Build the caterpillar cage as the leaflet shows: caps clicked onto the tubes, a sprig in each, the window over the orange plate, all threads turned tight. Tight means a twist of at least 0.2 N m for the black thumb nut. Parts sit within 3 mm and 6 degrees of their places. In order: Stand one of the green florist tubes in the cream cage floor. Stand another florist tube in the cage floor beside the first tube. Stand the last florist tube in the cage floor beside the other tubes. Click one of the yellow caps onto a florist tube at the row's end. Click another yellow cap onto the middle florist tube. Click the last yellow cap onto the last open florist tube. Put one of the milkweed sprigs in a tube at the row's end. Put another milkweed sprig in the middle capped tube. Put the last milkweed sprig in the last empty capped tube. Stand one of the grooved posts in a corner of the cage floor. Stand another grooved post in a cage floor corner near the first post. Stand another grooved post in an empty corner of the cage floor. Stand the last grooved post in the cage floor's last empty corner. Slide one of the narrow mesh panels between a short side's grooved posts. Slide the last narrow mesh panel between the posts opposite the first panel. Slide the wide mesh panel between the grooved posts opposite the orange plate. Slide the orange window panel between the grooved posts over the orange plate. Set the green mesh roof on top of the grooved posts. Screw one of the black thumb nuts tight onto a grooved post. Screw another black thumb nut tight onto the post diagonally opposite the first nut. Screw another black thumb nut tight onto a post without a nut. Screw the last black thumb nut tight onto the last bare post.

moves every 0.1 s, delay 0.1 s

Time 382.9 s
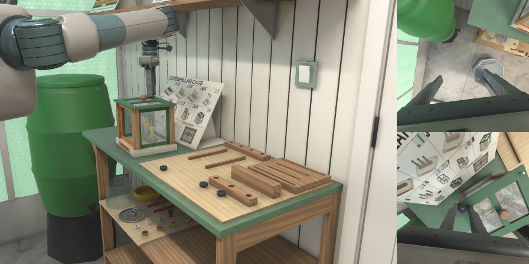C515 R447564636500600500504500400034e470488553 L306532623500600500586500449128e228493606

R500499498500429500500
R500499498500433500500e498505502
R500499499500451500500
R501499499500472500500
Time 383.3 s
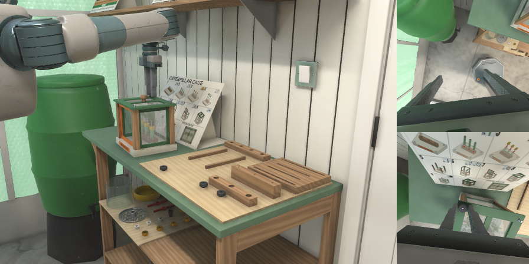C515 R447564635500600500570500429034e470490553 L306532623500600500586500449128e228493606

hold
R500499498500497500466
hold
hold
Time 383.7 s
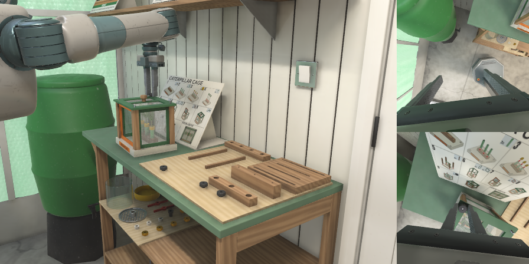C515 R447564636500600500577500436024e470490553 L306532623500600500586500449128e228493606

hold
R500499498500504500500
R500499498500523500500
R500499498500545500500
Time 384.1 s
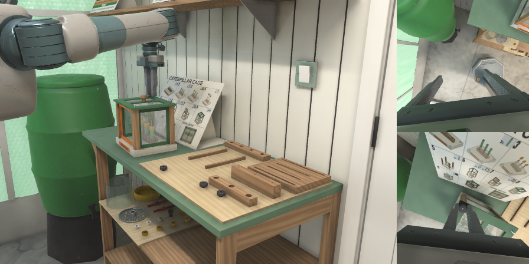C515 R447564636500600500573500431024e470490553 L306532623500600500586500449128e228493606

R500499498500562500500
R501499498500569500500
R501499498500572500500
R500499498500572500500e496494501
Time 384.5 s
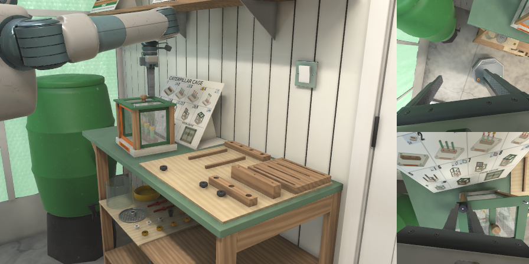C515 R447564636500600500510500400024e470489553 L306532623500600500586500449128e228493606

R500499498500573500500
R500499498500573500500
R500499498500573500500
R501499498500573500500
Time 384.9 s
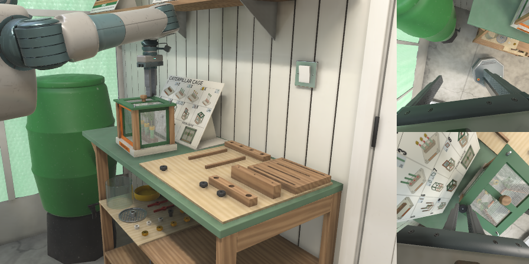C515 R447564636500600500434500425024e469486553 L306532623500600500586500449128e228493606

R501499498500572500500
R500499498500572500500e494493503
R500499498500572500500
R500499498500573500500
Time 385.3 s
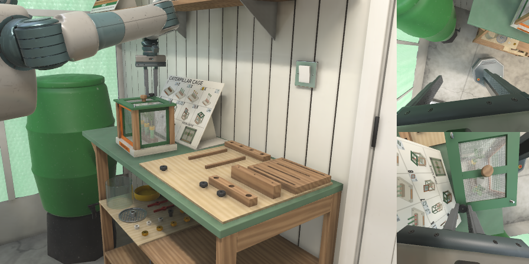C515 R447564636500600500400500495024e468484553 L306532623500600500586500449128e228493606

R500499499499573500500
R500499498499573500500e491492504
R500499498499573500500
R500499498500573500500
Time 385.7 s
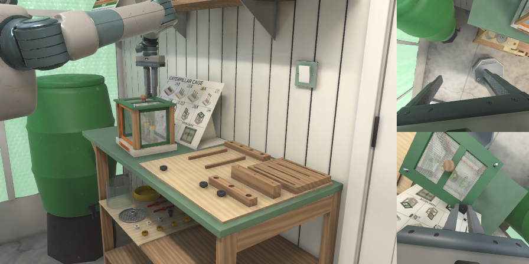C515 R447564636500600500428500569024e467480553 L306532623500600500586500449128e228493606

R500499498500573500500
R501499498500571500500
R501499498500563500500
R501499498500553500500
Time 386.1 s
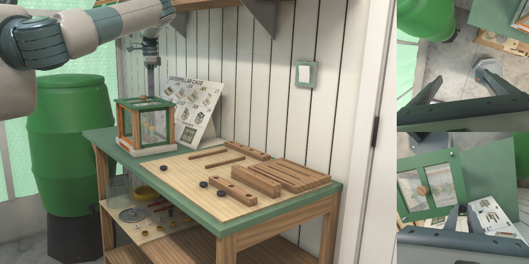C515 R447564636500600500498500600024e465477553 L306532623500600500586500449128e228493606

R500499498500545500500e491493504
R500499498500540500500
R500499498500529500500
hold
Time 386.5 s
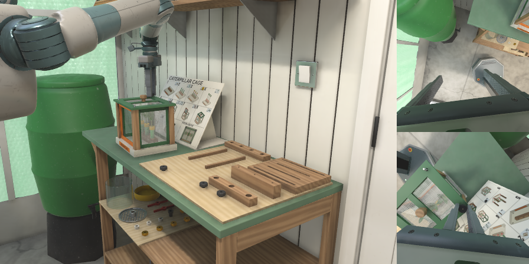C515 R447564636500600500542500591024e463474554 L306532623500600500586500449128e228493606

hold
hold
hold
R501499498500501500520
hold
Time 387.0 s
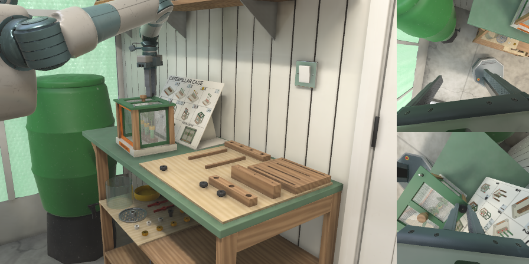C515 R447564636500600500547500588024e463474554 L306532623500600500586500449128e228493606

hold
hold
hold
hold
R500489498
